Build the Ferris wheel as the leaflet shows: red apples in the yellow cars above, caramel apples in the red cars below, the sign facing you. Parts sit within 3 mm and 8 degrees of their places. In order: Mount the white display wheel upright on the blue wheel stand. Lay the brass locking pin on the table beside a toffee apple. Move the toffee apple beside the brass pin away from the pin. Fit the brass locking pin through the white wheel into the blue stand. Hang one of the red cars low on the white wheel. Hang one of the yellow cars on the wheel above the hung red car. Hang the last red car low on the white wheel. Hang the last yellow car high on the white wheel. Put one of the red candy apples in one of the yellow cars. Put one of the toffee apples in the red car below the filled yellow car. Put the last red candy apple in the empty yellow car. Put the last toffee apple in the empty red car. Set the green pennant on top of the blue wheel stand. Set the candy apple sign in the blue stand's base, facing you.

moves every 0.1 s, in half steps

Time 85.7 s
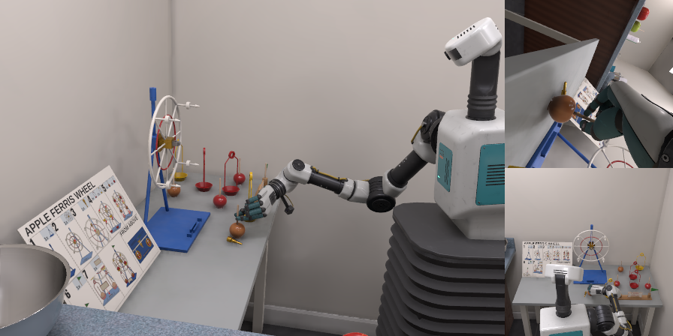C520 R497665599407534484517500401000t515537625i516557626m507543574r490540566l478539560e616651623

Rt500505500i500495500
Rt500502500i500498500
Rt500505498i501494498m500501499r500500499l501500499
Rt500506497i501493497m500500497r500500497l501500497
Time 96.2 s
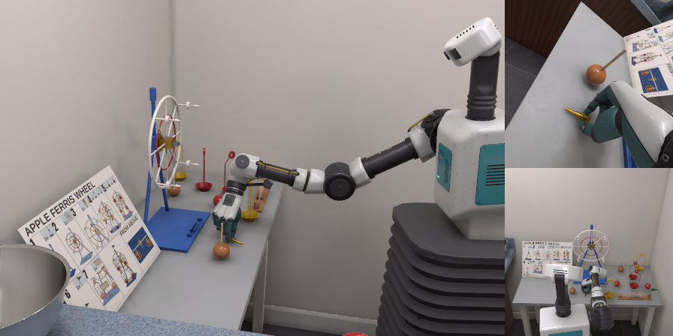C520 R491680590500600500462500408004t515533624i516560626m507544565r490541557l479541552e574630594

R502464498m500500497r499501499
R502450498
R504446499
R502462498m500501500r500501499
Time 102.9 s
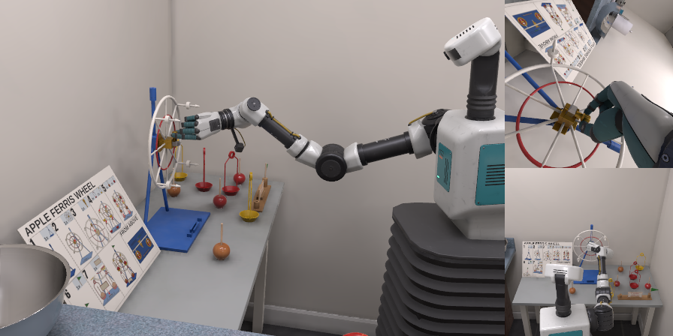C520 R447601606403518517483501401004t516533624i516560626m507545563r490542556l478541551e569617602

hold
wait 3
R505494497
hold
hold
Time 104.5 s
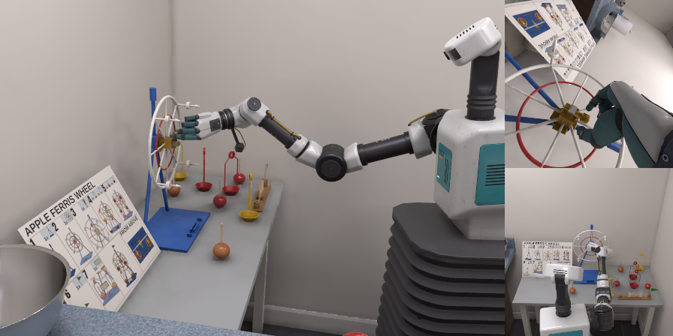C520 R447601606403518517483501401020t515523624i515571625m507544568r490540559l479539554e569617602

Rm500500506r500500503l500500502
Rr500500502l500501503
Rr500500502
Rr500500502
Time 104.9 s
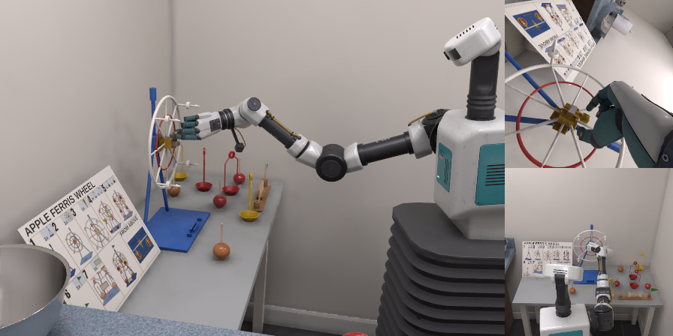C520 R447601606403518517483501401020t515523624i515571625m507544573r490540563l478540558e569617602

Rm500500501r500500502l501500501
R513494496t500493500i500507500r500500502
R532490494
R549492500500502498500l500499501
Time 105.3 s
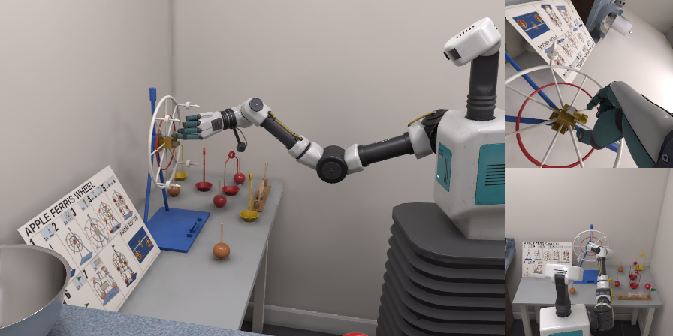C520 R450600606403518517483501401027t515518624i515576625m507544574r490540566l479540559e570620603

R558500516499506496500
R563514543498510491500
R564530576494516489500
R566538597493518486500
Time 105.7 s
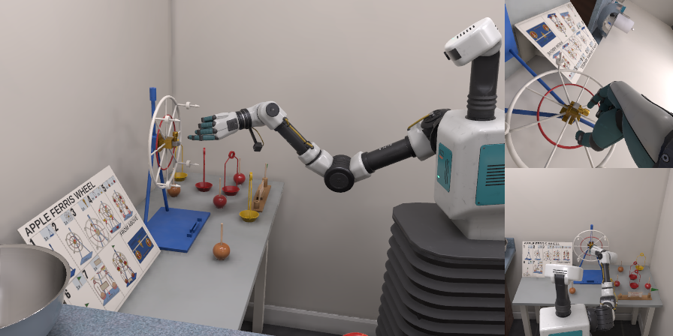C520 R462604615406524523476500403030t515516624i515578625m507544574r490540566l478539560e579630611

R563540602493520484500
R561538602493522482500
R559538602493522482500
R558538605493522482500
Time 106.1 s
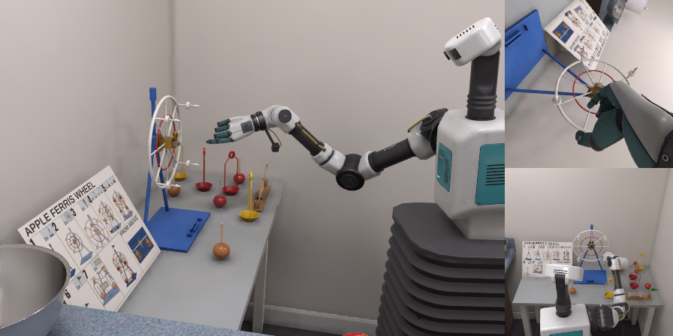C520 R476614637414536535461498408030t515516624i515578625m507544574r490540566l478539560e592633627

R554538607493522482500
R552540608491522482500
R550542608491520484500
R547542609493518486500
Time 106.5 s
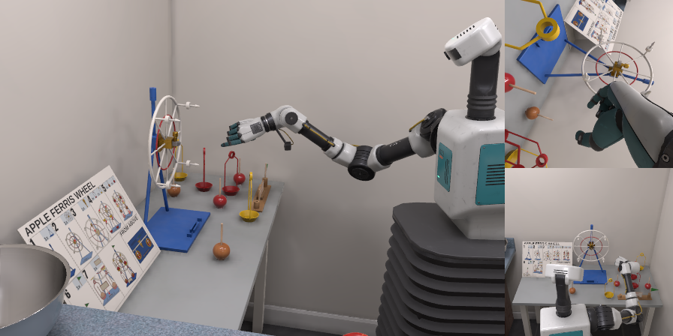C520 R487623661425549545448498415030t515516624i515578625m507544574r490540566l478539560e605628641

R544544607495516487500
R535540591496514489500
R523532568498510491500
R514522544497506495500
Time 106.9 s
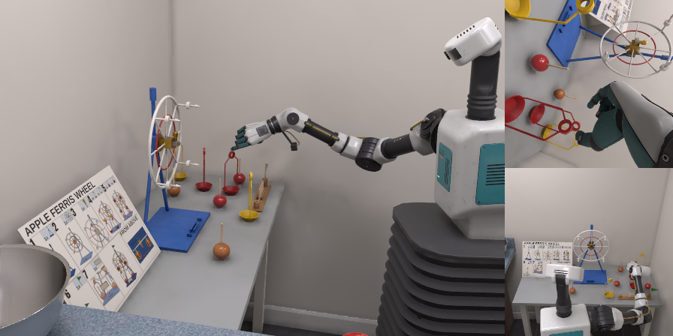C520 R494633681434556550440500420030t515516624i515578625m507544574r490540566l478539560e611623648

R507508518498504498500
hold
hold
hold
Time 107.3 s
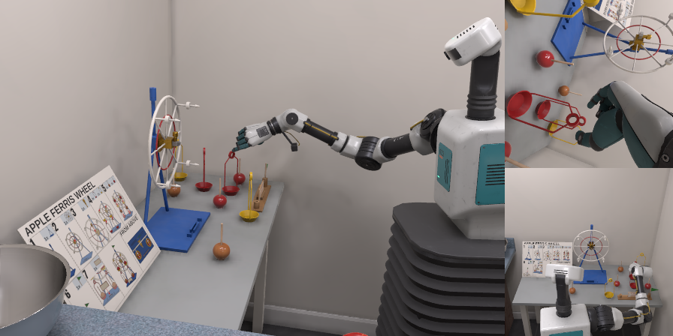C520 R495634683436557551438500421030t515516624i515578625m507544574r490540566l478539560e611623648

hold
R489508506
R476522516
R475528515
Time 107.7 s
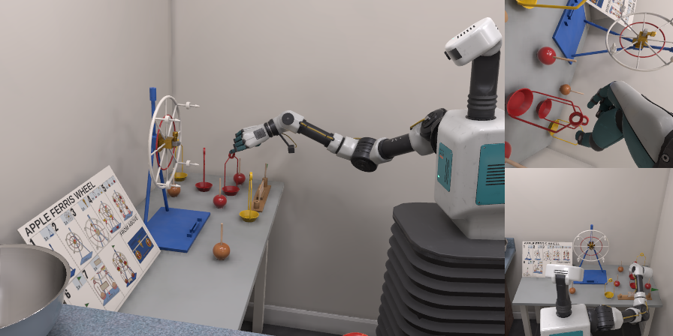C520 R491638686436557551438500421030t515516624i515578625m507544574r490540566l478539560e606623646

R479524514
R485518511
R488514508
R495506503
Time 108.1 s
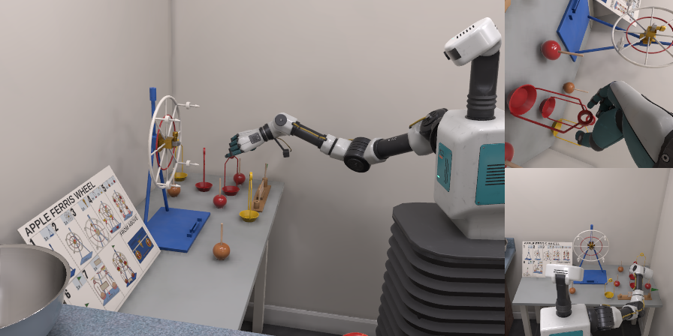C520 R488642688436557551438500421030t515516624i515578625m507544574r490540566l478539560e600623642

R498500500
hold
hold
R505494497t500506500i500495500
R507494497
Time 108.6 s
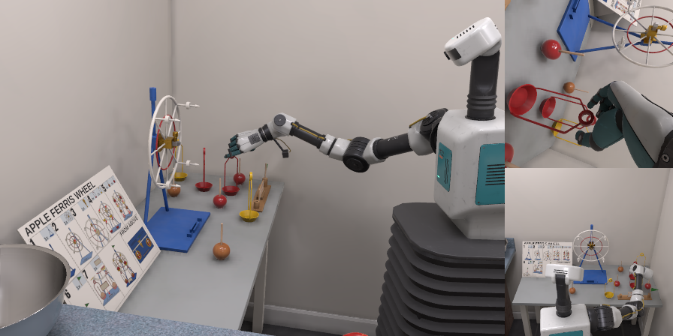C520 R487643688436557551438500421029t515517624i515577625m507544574r490540566l478539560e599622642

Ri500495500
Rt500504500i500495500
Rt500504500i500495500
Ri500495500
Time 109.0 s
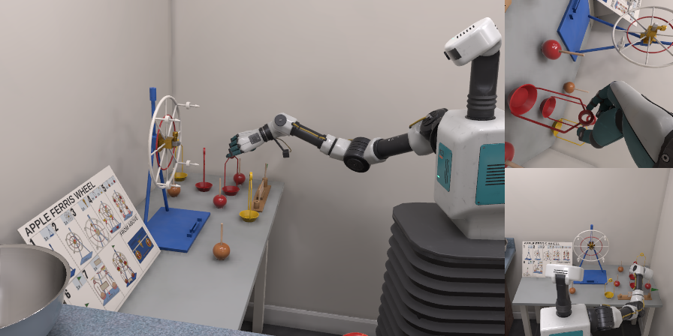C520 R488642689436557551438500421019t515523624i515570625m507544574r490540566l478539560e600623642

Rt500504500i500495500
Rt500504500i500495500
Rt500505499i501494499
Rt502517495i503482494m500500498r500501498l501501498
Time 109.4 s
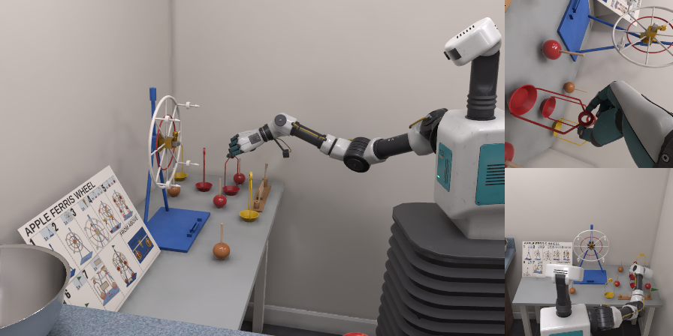C520 R488642688436557551438500421015t515525625i515567626m507544574r490540566l478539560e600623642

Rt503529489i505472488m500500497r500500497
Rt503533487i505469486m500500497l501500497
Rt503533487i504469487m500500497r500500497l500500498
Rm500500497r500500497l500500498
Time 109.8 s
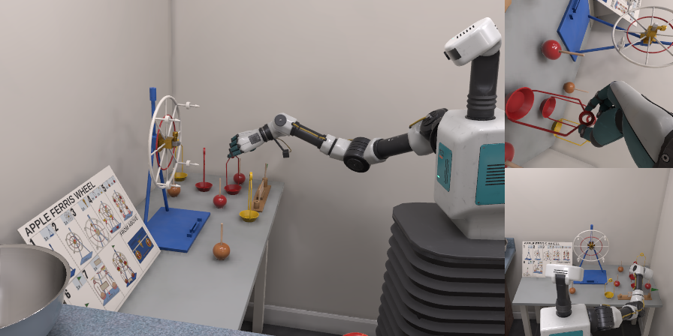C520 R488643688436557551438500421012t515527624i517565625m507544570r490540562l479540556e600623642

Rm500500497r500500497l501500498
R502492498i504469486m500500497r500500497l501501498
R503472496500498500500
R502446492500496500500t505531488m500500497r500501497l500500498
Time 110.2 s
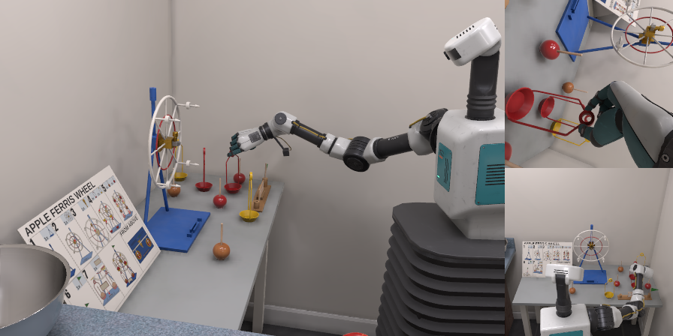C520 R488640688435557550439500421012t515528624i517566625m507544567r490540559l479540554e599622642

R501418476500488500500
R497400455500478500500m500500497l500500498
R495392434500474500500
R490392416500474500500m500501498r499501499l500501499
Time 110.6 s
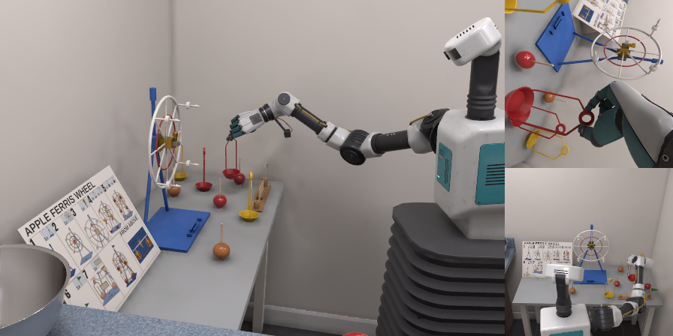C520 R486620678429557540451500413012t515528624i517566625m507544564r491541557l479540552e597616644

R487406400500476500500
R486420387500480500500
R484442376500482500500t505531487r500502499l500501499
R481460370500486500500
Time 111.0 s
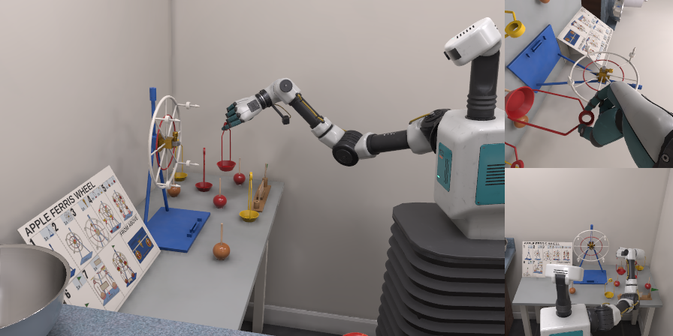C520 R482606654424557529464501407013t516528624i517566625m507545563r490542556l478541551e589616638

R478482367500488500500
R476500363500490500500
R476518367500492500500
R474530366498492502500
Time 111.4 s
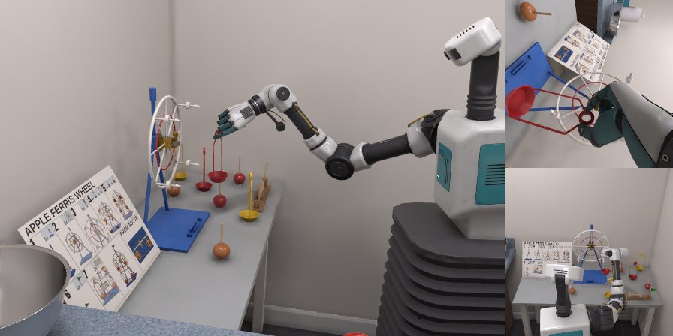C520 R477607626422557524471501404013t516528624i517566625m507545563r490543556l478542551e581623622

R473538372500492502500
R472548374500492500500
R471556378500492500500
R469560382500492500500
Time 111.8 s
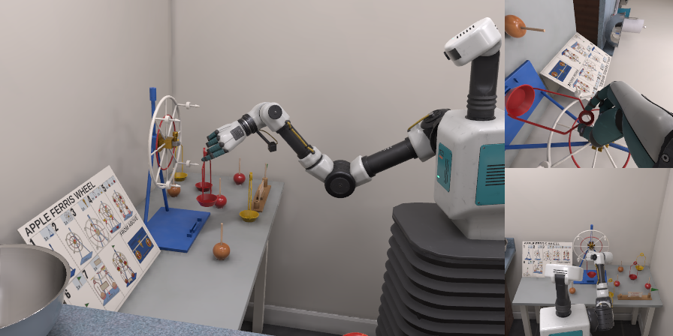C520 R470618600420557520476500403013t516528624i517566625m507545563r490543556l478542551e576631602

R467564389500492500500
R465564399500492500500
R465554422500492500500t505531488
R467536449500492502500
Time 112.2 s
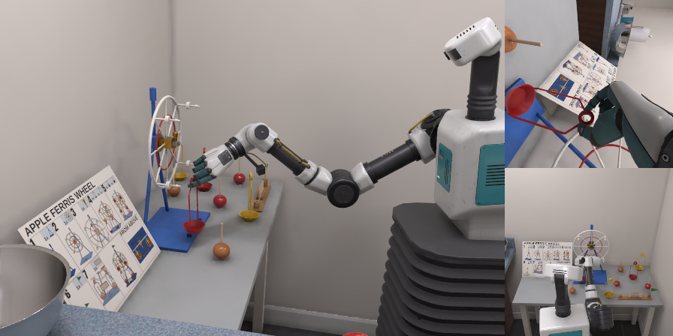C520 R462631581420558515482500402013t517528624i517566625m507545563r490543556l478542551e575632586

R482518476
R496504491
hold
hold
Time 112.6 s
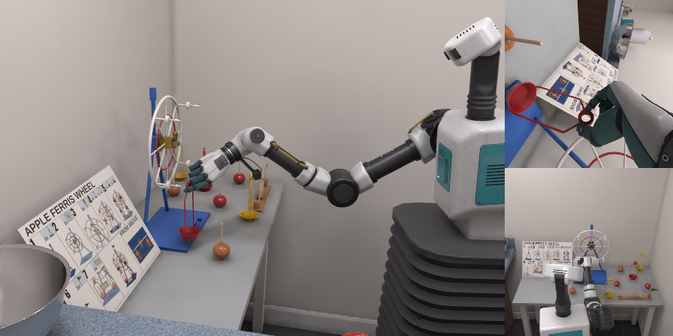C520 R460633579419557514483500401013t518528624i517566625m507545563r490543556l478542551e574631584

hold
R488494500502498500500
R475494503504494503500
R468494506
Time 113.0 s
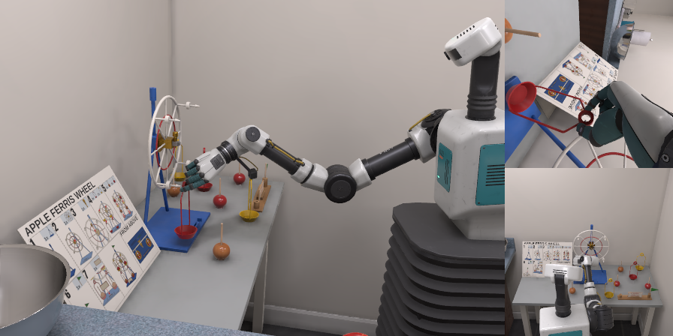C520 R456633579418556513486501401013t519528624i517566625m507545563r490543556l478542551e572628585

R471498504
R473494503
R477496502
R483498503
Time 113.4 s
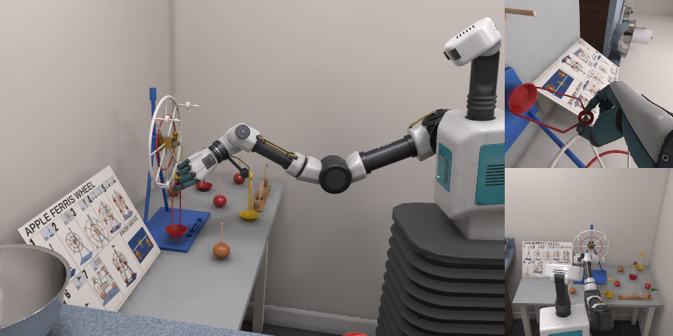C520 R450633580418556512486501401013t519528624i517566625m507545563r490543556l478542551e568621586

R489504502
R496504501t502531488
R500504500
R502500502
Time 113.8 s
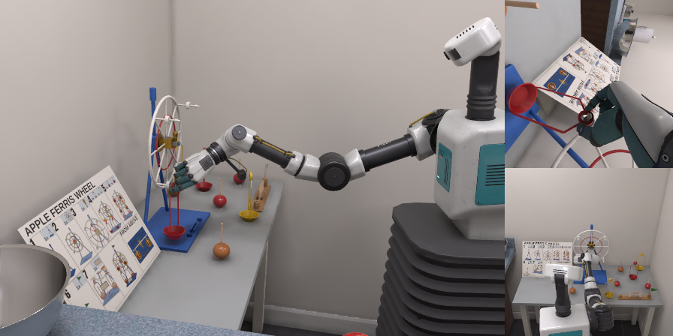C520 R449635581418556512486501401013t518528624i517566625m507545563r490543556l478542551e567619586

R504500503
hold
R504500501
R504500501
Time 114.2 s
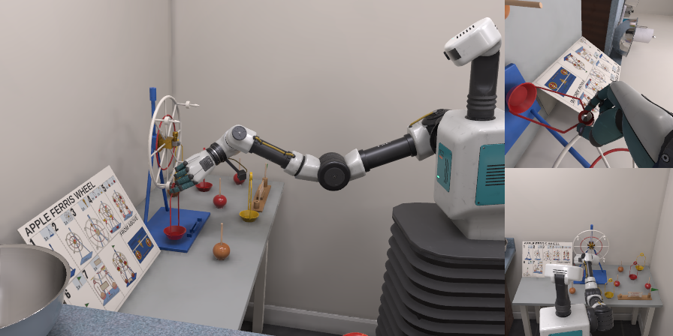C520 R449635582418556512486501401013t518528624i517566625m507545563r490543556l478542551e567619586

R504500501
hold
hold
Rt501524492i502476491
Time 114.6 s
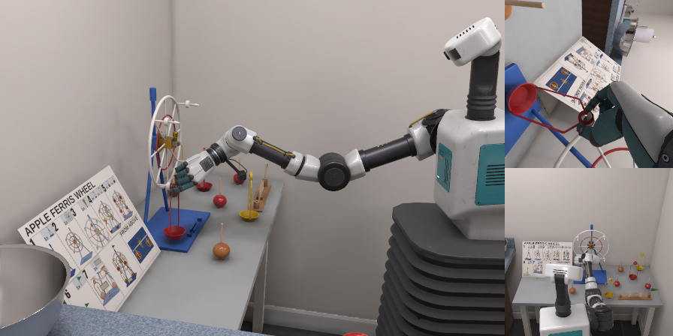C520 R449636582418556512486501401013t518528624i517566625m507545563r490543556l478542551e567619587

Rt500508498i500491498
Rt500499500i500501500
Rt500497500i501503500
Rt500496500i501505500
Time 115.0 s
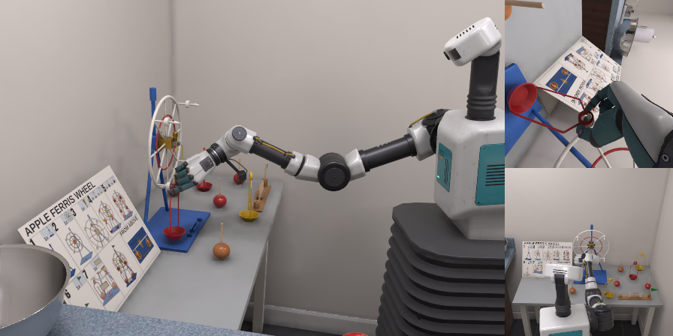C520 R449636582418556512486501401017t518525624i517569625m507545563r490543556l478542551e567619587

Rt499488500i500512500m500499505r500498504l500498504
Rt498489500i499512500m500498507r500499503l500499503
Rt498493500i498506500m500499509r500498507l501498506
Rt498499500i498500500r500500504
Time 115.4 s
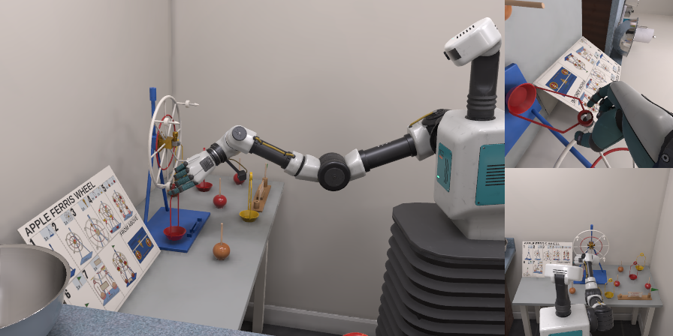C520 R449636582418556512486501401032t516514624i516580625m507543571r490541561l478540556e567619587

Ri499498500m499501504r500500504l500500503
Rr500500502l500500502
Rr500500502l500500502
Rm500500501
Rr500499502
hold
R506494499
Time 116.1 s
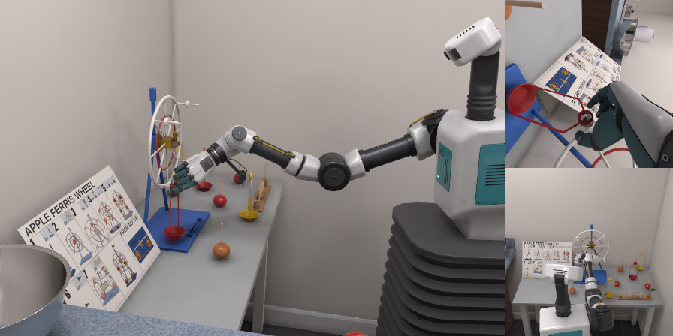C520 R449636582418556512486501401031t515515624i515578625m506544574r490540566l478539559e567619587

R519486498
R534476494
R548466493
R559462500500498500500
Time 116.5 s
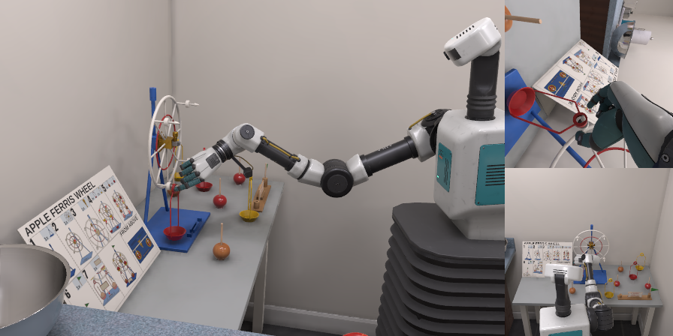C520 R455632581418556512486501401031t515515624i515578625m506544574r490540566l478539559e571625587

R580466530498490500500
R598472562498484500500
R608482585498482500500
R609490587498482500500
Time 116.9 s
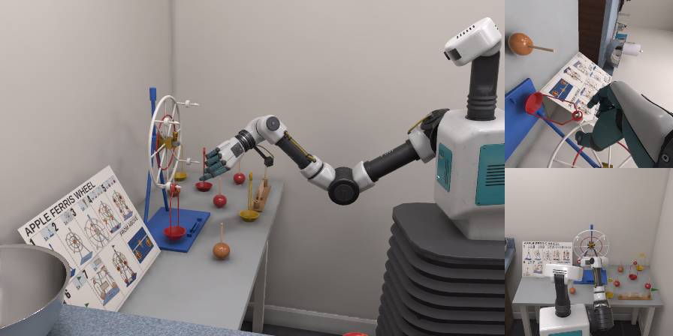C520 R474627592417556505494500400031t515515624i515578625m506544574r490540566l478539559e580636601

R611498589498482498500
R611504589500486498500
R602506590500490498500
R593508586500492498500
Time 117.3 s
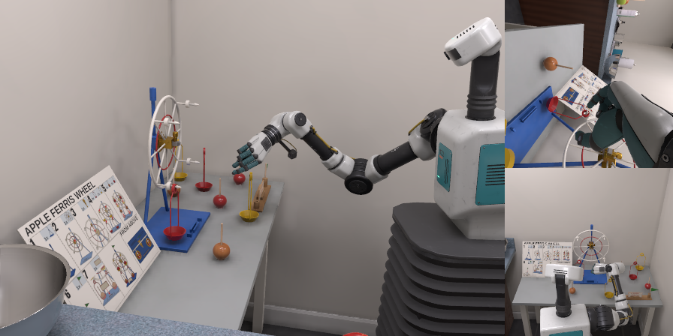C520 R496628610418557497504500400031t515515624i515578625m506544574r490540566l478539559e601636632

R583510586500492498500
R575514584
R564516578500496500500
R547516562
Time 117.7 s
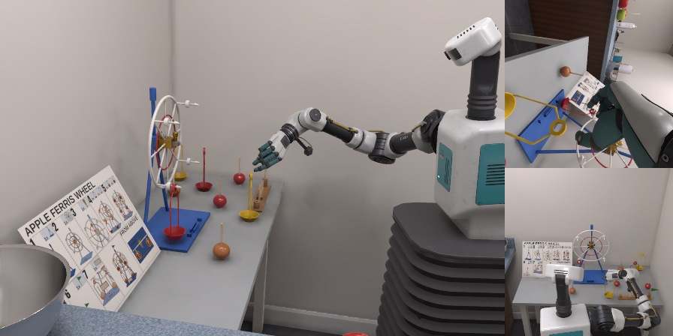C520 R512631627418557494508500400031t515515624i515578625m506544574r490540566l478539559e625617657

R530512545
R514506521
hold
hold
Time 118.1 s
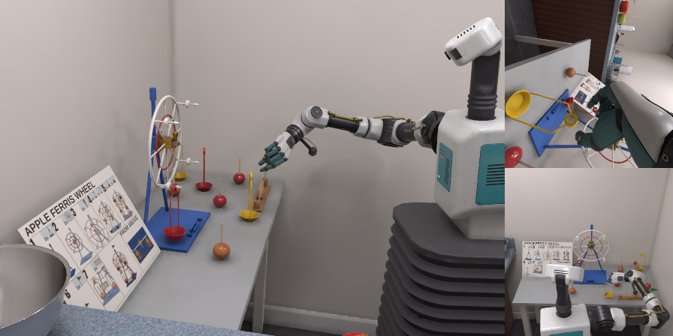C520 R515634633418557493509500400031t515515624i515578625m506544574r490540566l478539559e630607661

hold
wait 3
R500498498
hold
hold
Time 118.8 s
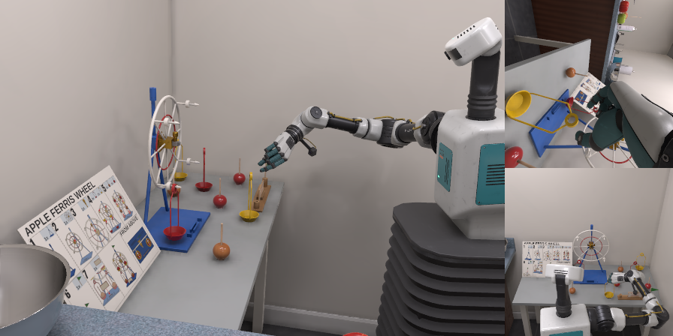C520 R515634633418557493509500400031t515515624i515578625m506544574r490540566l478539559e630608661

hold
R484514497500504498500
R468534496500508498500
R460540494
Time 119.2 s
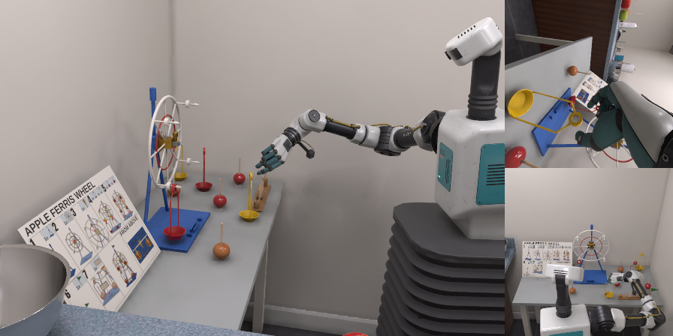C520 R512638633419558495506500400031t515515624i515578625m506544574r490540566l478539559e626616657

R468532496
R482516496
R496504497
hold
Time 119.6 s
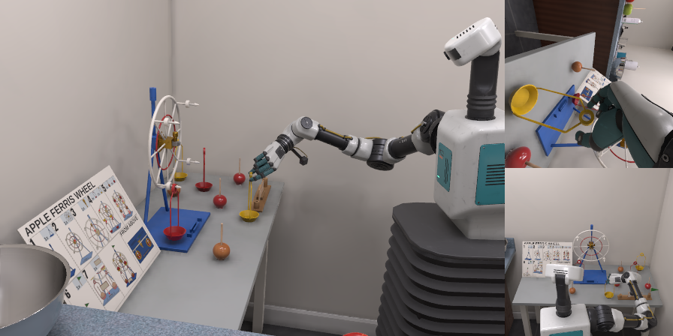C520 R507643633419558496505500400031t515515624i515578625m506544574r490540566l478539559e621624651

hold
Rt500505500i500495500
hold
R503494496i500495500
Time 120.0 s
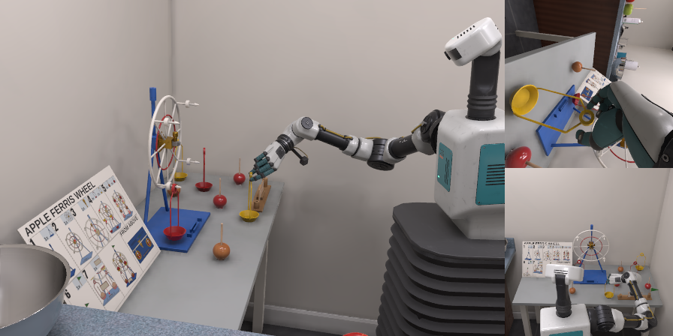C520 R507643633419558496505500400026t515519624i515575626m506544574r490540566l478539559e621624651

Rt500504500i500495500
Ri500495500
Rt500504500i500495500
Rt500504500i500494500
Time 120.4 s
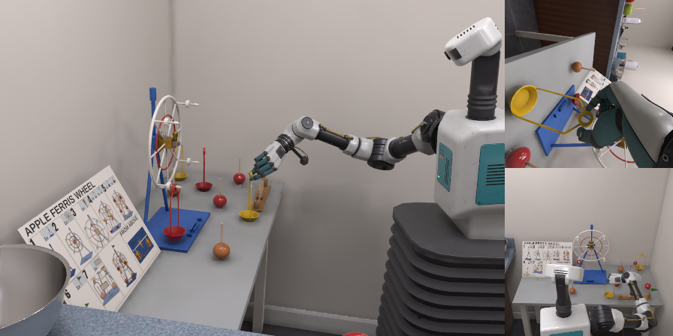C520 R507642633419558496505500400019t515522624i515569626m506544574r490540566l478539559e621624652

Rt500504500i500494500
Rt500504500i500497500
Rt500511497i501488496m500500499r500500499
Rt502523493i504476491m500500497r500500497l501500498
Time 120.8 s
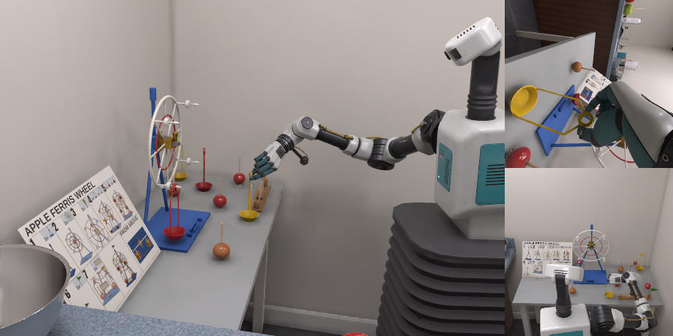C520 R507642633419558496505500400016t515525624i515566626m506544574r490540566l478539559e621624652

Rt503533487i505467485
Ri505469486m500500497r500500497l501501497
Rt503532488i504468486m500500497r500500497
Rm500500497r500500497l500500498
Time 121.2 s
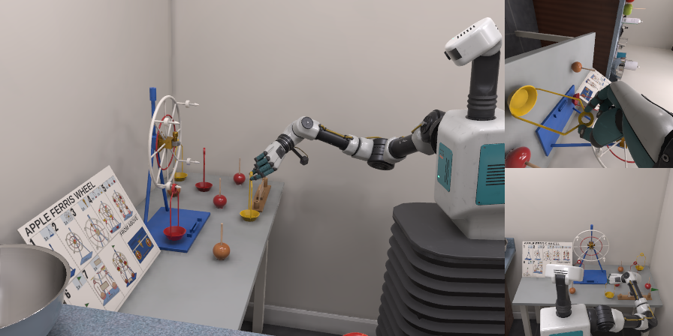C520 R507642633419558496505500400013t515527624i517565625m506544570r490540562l479540556e621624652

Rm500500497r500500497l500500498
hold
Rt505532487i505470486m500500497r500501497l500501498
hold
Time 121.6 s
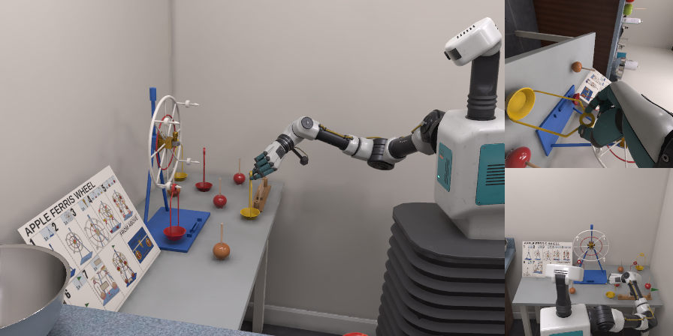C520 R507642633419558496505500400013t515527624i516564625m506544567r490540559l479540554e621624652

R502492498m500500497l500501498
R502476498t504531488m500500497r499501498l500501498
R501456494500502502500
R495438476500506500500
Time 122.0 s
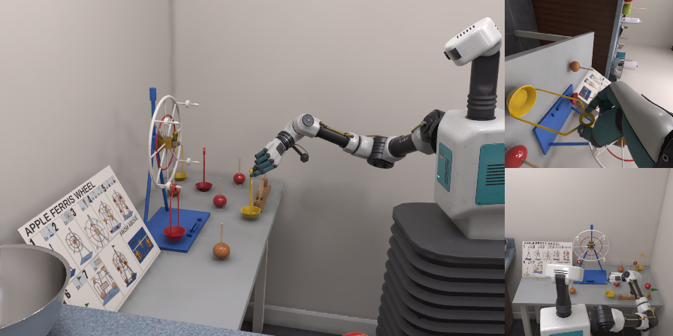C520 R507638633418558496504500400013t516527624i516564625m506544563r490541557l478542552e621622653

R487428455500512500500m500501499r500502499
R481416433500518500500
R477410422500520500500
R475408422502522500500
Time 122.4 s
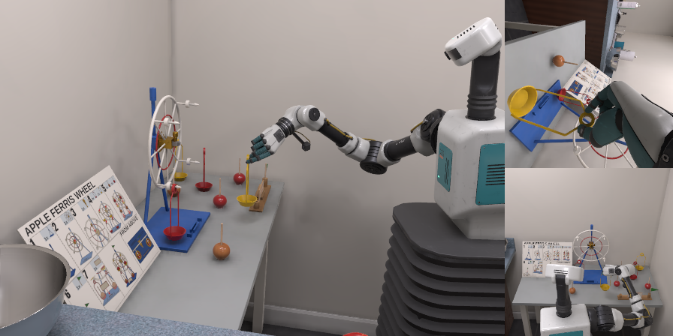C520 R503622621419558505493500400013t516527624i515564625m506545562r490543556l478542551e612628646

R476414428502520500500
R481430441500518500500
R486448456500512500500
R494472478500506500500
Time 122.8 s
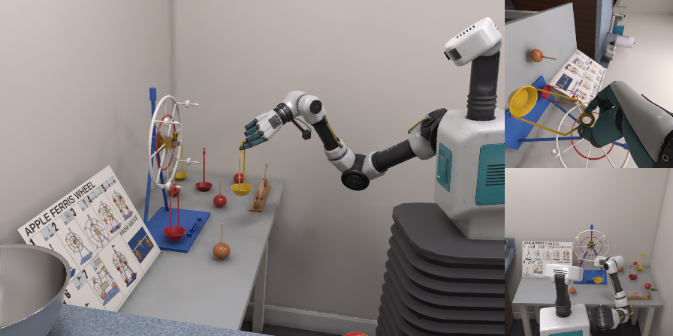C520 R499608609420558515481500402013t516527624i515564625m506545562r490543556l478542551e594634628

R500488492
hold
R502496498500500502500
hold
